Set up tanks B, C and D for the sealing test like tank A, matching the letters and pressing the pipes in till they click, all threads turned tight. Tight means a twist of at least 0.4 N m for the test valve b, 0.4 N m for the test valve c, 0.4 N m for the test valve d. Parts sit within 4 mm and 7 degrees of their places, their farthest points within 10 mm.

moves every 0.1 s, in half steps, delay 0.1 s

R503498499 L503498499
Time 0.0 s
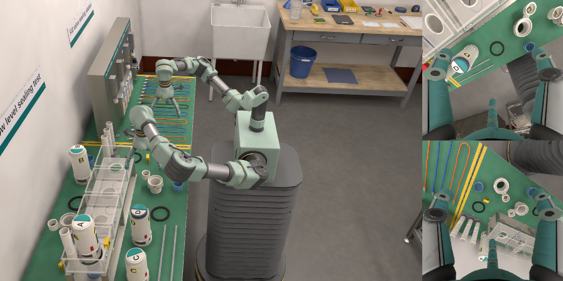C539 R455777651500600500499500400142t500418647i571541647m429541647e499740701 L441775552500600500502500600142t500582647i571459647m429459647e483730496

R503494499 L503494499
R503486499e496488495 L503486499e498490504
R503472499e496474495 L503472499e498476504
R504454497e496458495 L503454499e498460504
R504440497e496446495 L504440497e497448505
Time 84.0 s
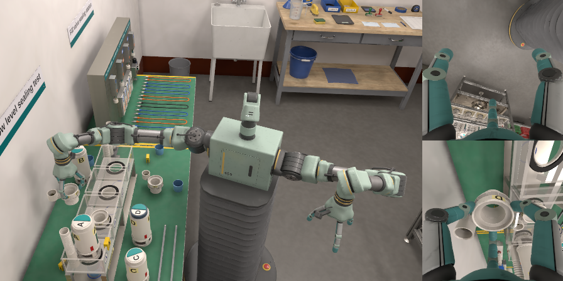C539 R362797534499600491583496444068t500458645i537522645m464522645e405765589 L616765459500600500419500559142t500582647i571459647m429459647e672737489

R575408559
R578436563
R572456557
R550476539
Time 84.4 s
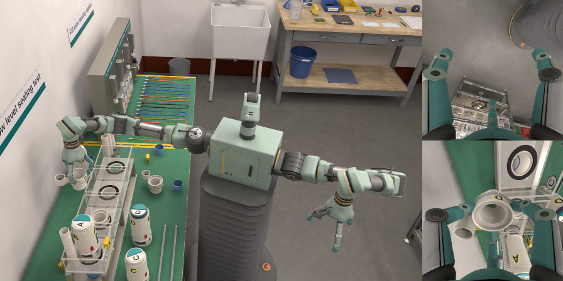C539 R372786542498600491583496444068t500458645i537522645m464522645e407760597 L616765459500600500419500559142t500582647i571459647m429459647e672737489

R530488520
hold
hold
hold
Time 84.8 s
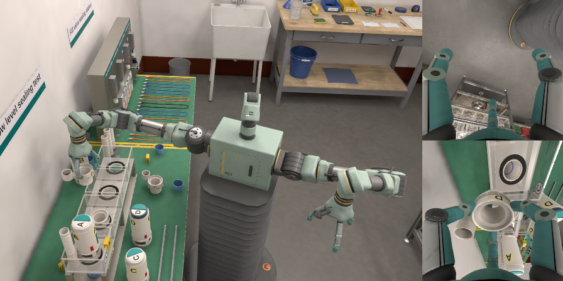C539 R376784545499600491583496444068t500458645i537522645m464522645e409758603 L616765459500600500419500559142t500582647i571459647m429459647e671737489

R503496504
hold
B495499502
B486498505
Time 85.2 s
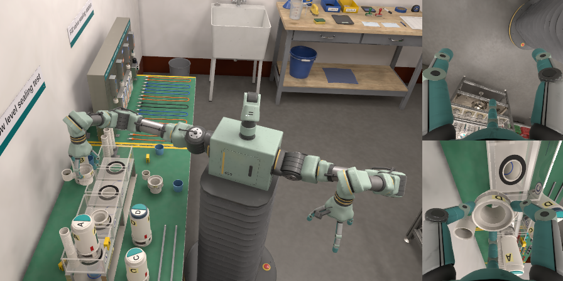C539 R376784545499600492583496444068t500458645i537522645m464522645e409758603 L616765459500600500419500559142t500582647i571459647m429459647e671737489

B475496509
B466495513
B457493516
B448492519
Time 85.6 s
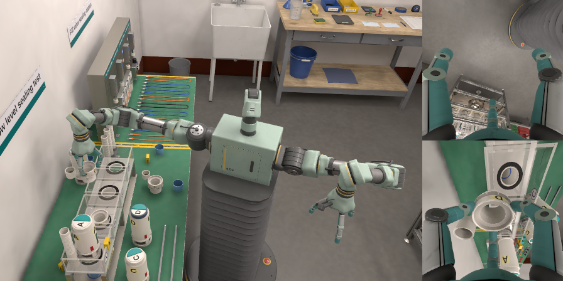C539 R379784551500600492584496446068t500458645i537522645m464522645e410758610 L621765471500600500417500556142t500582647i571459647m429459647e675737501

B441490522
B436489524
B432488526
B430488526
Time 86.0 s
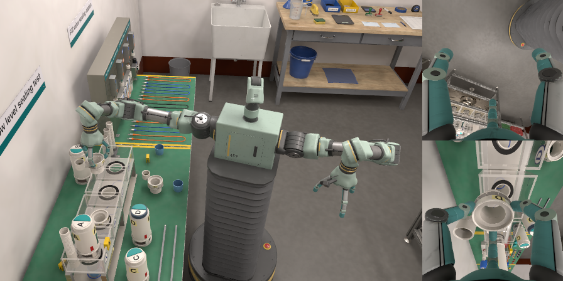C539 R385783565500600492587496452068t500458645i537522645m464522645e412758624 L632765500500600500414500551142t500582647i571459647m429459647e683737532

B429488527
B429488527
B430488527
B434489525
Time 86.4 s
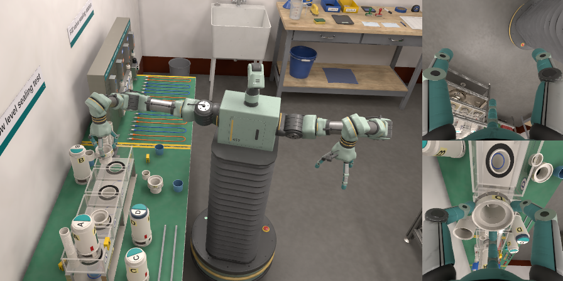C539 R391784581501600492591496459068t500458645i537522645m464522645e413758642 L642765536500600500410500544142t500582647i571459647m429459647e691737571

B439490522
B446491520
B453492518
B462494515
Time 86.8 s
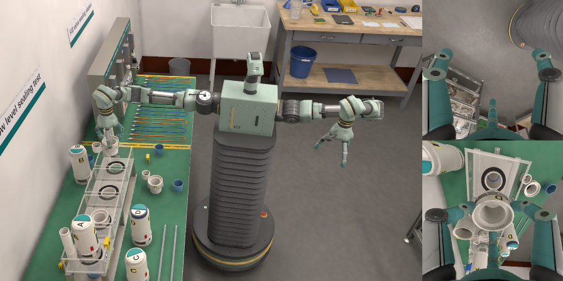C539 R395784596501600491593496464068t500458645i537522645m464522645e413758657 L648765567500600499408500538142t500582647i571459647m429459647e695737605

B471496511
B482497507
B492499503
hold
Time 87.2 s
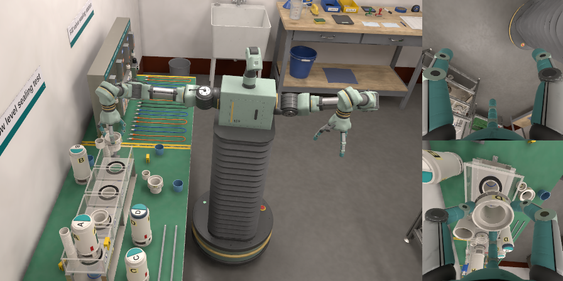C539 R396783602502600491594496467068t500458645i537522645m464522645e413758665 L650765581500600499407500536142t500582647i571459647m429459647e696737624

hold
hold
hold
hold
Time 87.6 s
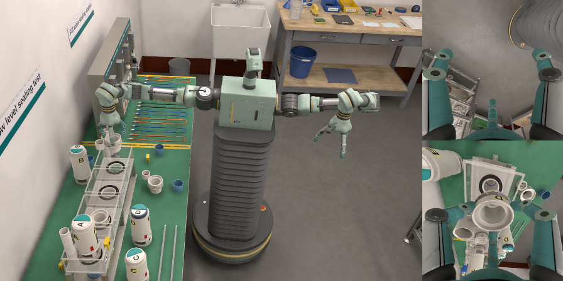C539 R397784601502600492594496467068t500458645i537522645m464522645e413758666 L651765579500600500407500536142t500582647i571459647m429459647e696737624

hold
hold
hold
R504516497500494500500
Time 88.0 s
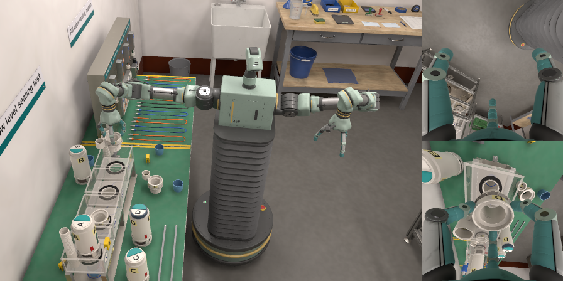C539 R397784602502600492594496467068t500458645i537522645m464522645e413758666 L651765580500600500407500536142t500582647i571459647m429459647e696737624

R505538496500490500500
R502570496500488500500
R500590496
R497598496499494502500
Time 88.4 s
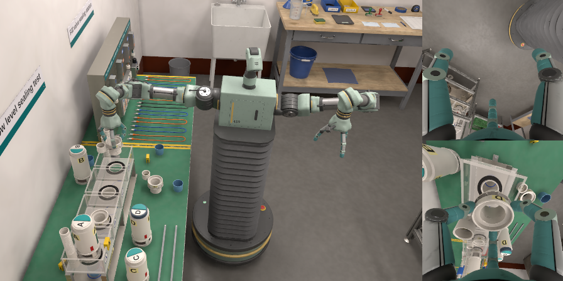C539 R397792600502600492596495472068t500458645i537522645m464522645e413758669 L651765580500600500407500536142t500582647i571459647m429459647e696737624

R496592495
R497574496
R498556499
R500536500
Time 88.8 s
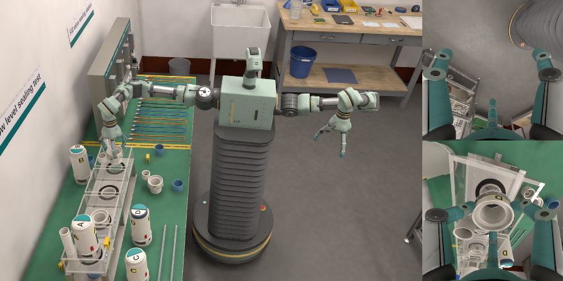C539 R396804600502600492596496473068t500458645i537522645m464522645e413758671 L650765580500600500407500536142t500582647i571459647m429459647e696737624

R502522501 L503498504
Rt500528491i466478482
hold
R501498503
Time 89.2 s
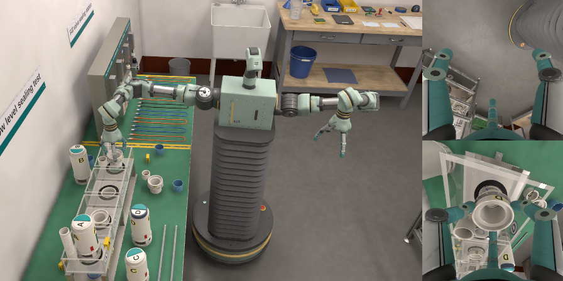C539 R396809599502600492596496473068t500458645i537522645m464522645e413758672 L651765580500600500407500536142t500582647i571459647m429459647e696737624

hold
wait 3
R498502499
R496508498
R496516495
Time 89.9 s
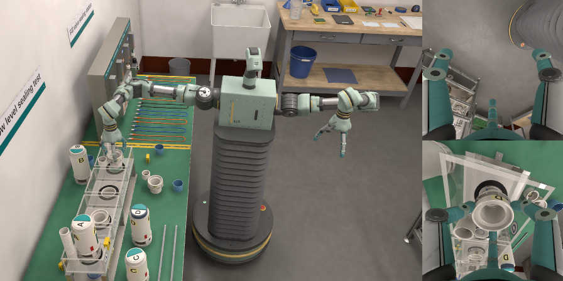C539 R396809599502600492596496473068t500458645i537521645m464522645e413758672 L651765580500600500407500536142t500582647i571459647m429459647e696737624

R495520497
R496522498
R500526500
R502530501
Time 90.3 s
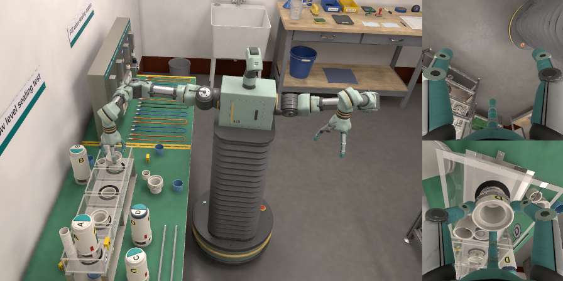C539 R395812599502600492596496473068t500458645i537521645m464522645e413758671 L651765580500600500407500536142t500582647i571459647m429459647e696737624

R504536502
R502538501
R501538503
R501534503
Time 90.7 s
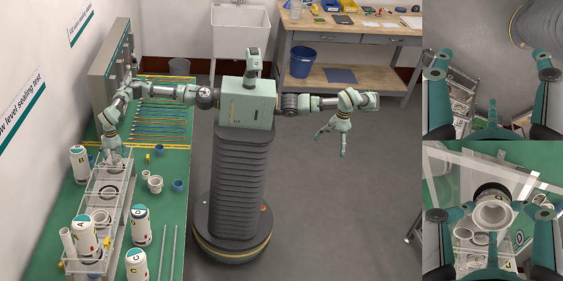C539 R395818598502600492596496473068t500458645i537521645m464521645e413758671 L651765580500600500407500536142t500582647i571459647m429459647e696737624

R501528503
hold
R499512502500500500500
hold
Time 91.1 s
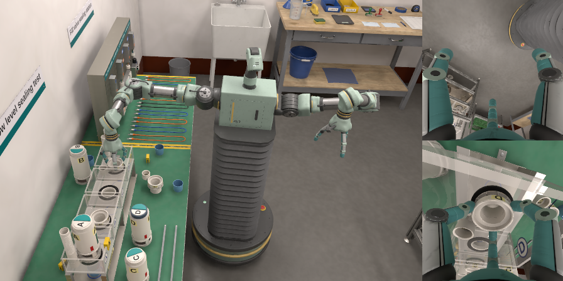C539 R395823599501600492596497473068t500458645i537521644m464521645e413759671 L651765580500600500407500536142t500582647i571459647m429459647e696737624

hold
hold
Ri466479483m533480485
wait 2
R498500504501500498500t500515497i482488495m518489495
Rt500501500i500500501m501500500
Rt500499502i501501502m499501502
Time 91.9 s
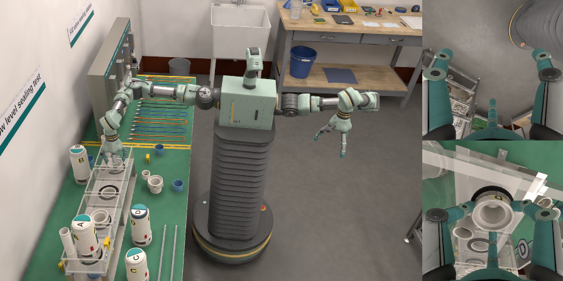C539 R395823598501600492596497473069t500458645i537521644m464521645e413759671 L651765580500600500407500536142t500582647i571459647m429459647e696737624

Rt500497502i502501502m498501502
Rt500497501i502501501m498501501
R499500502t500497500i502501500m498501500
Rt500497500i502501500
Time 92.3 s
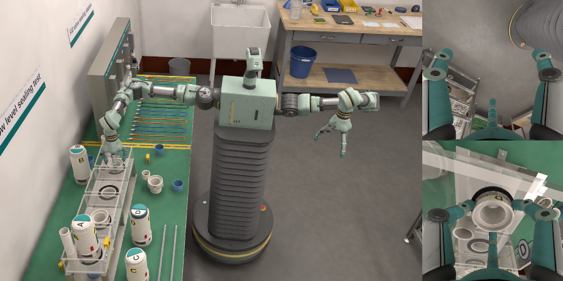C539 R395823599501600493596497473076t500454647i541523646m461523646e413759671 L651765580500600500407500536142t500582647i571459647m429459647e696737624

hold
Rt500497499
hold
R499486502
R498468504t500497500
R498434504
R498400504
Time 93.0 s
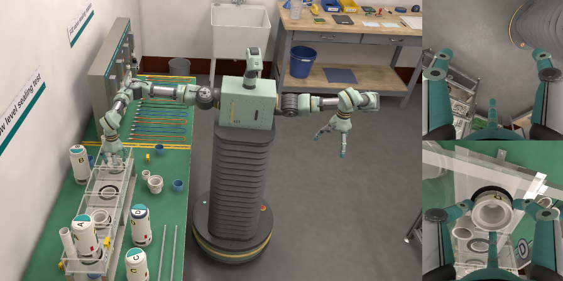C539 R395823598501600493596497472079t500453646i542524646m460524646e413759671 L651765580500600500407500536142t500582647i571459647m429459647e696737624

R508386502500508500500t500494500i503502500m496502500
R526398498500522500500t500497500
R545426496502536501500m496502500
R556452493503544499500
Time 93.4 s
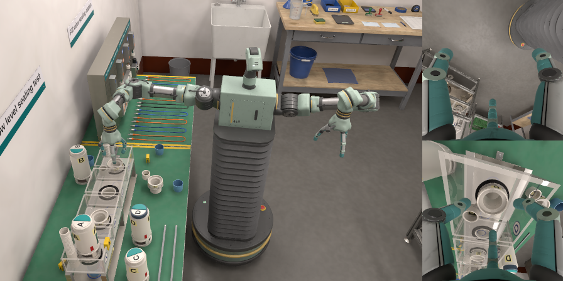C539 R397806598501600492594497467086t500448646i544525646m457525646e413758670 L650765580500600500407500536142t500582647i571459647m429459647e696737624

R560470493503550499500
R562480494503552499500
R562486494503552499500
R564490495503552499500
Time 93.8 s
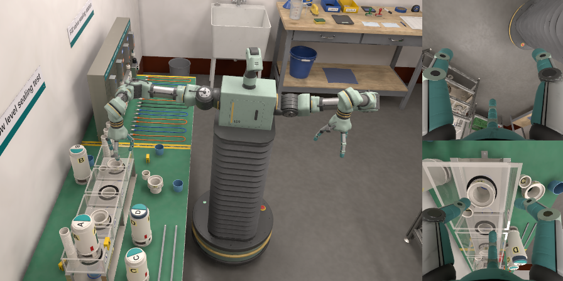C539 R406802597499600494583497444087t500448646i545526646m456526646e413758669 L651765580500600500407500536142t500582647i571459647m429459647e696737624

R562492494503554499500
R562496494503554499500
R563498492502554496500
R562504494502552496500
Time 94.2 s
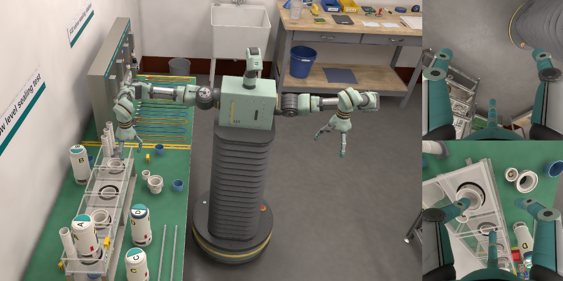C539 R414801596498600496567498426087t500448646i545526646m456526646e413758667 L651765580500600500407500536142t500582647i571459647m429459647e696737624

R562510494502552496500
R562518494501552498500
R563530492501554498500
R562542494501554498500
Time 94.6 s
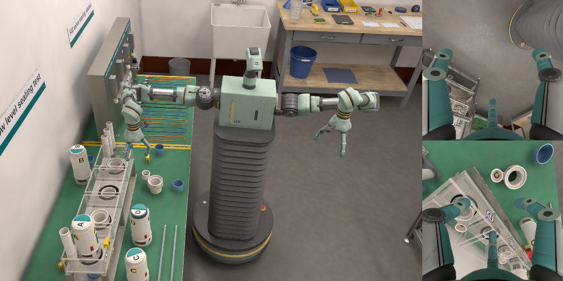C539 R423802595498600497544498410087t500448646i545526646m456526646e413760664 L651765580500600500407500536142t500582647i571459647m429459647e696737624

R562562494502554496500
R562582494502552496500
R562600494502552496500
R562614494502552496500
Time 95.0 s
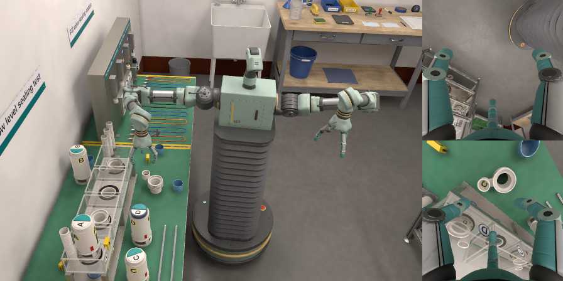C539 R433811594498600499517499401087t500448646i545526646m456526646e413763661 L651765580500600500407500536142t500582647i571459647m429459647e696737624

R557612494501548498500e500532470
R547596495499540497500e502526474
R535570498499528497500
R522542500498518499500
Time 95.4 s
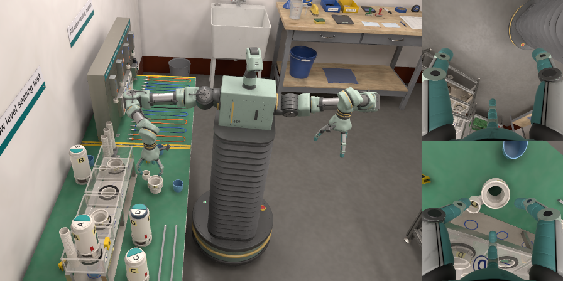C539 R442828592499600500491500400087t500448646i545526646m455526646e413767657 L651765580500600500407500536142t500582647i571459647m429459647e696737624

R513524500
R508510502500506500500
hold
hold
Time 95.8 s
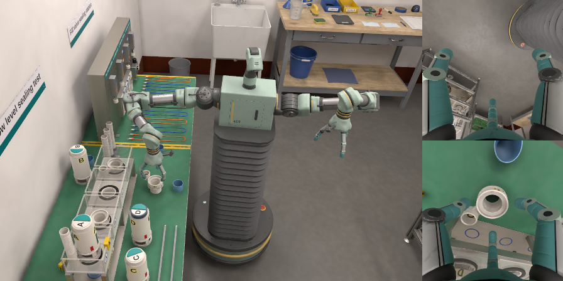C539 R444834592500600500483500402087t500448646i545526646m455526646e413769655 L651765580500600500407500536142t500582647i571459647m429459647e696737624

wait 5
R499498502
hold
hold
R498518504
R498538504500498500500
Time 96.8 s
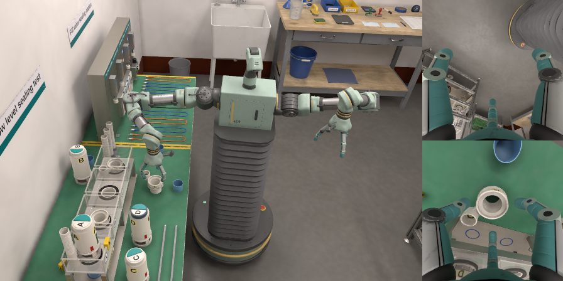C539 R444834592500600500482500402087t500448646i545526646m455526646e413769655 L651765580500600500407500536142t500582647i571459647m429459647e696737624

R498552504
R499552502
R499540502
R501526503
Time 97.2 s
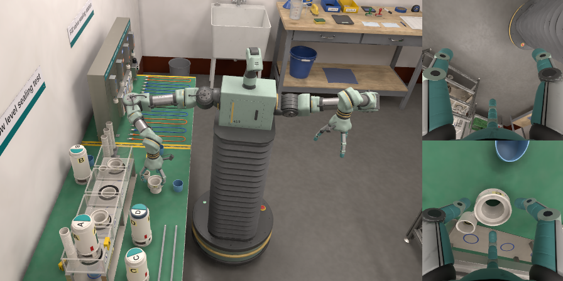C539 R444841592500600500483500402087t500448646i545526646m455526646e413771655 L651765580500600500407500536142t500582647i571459647m429459647e696737624

hold
hold
hold
Rt500504500i496498500m504498500
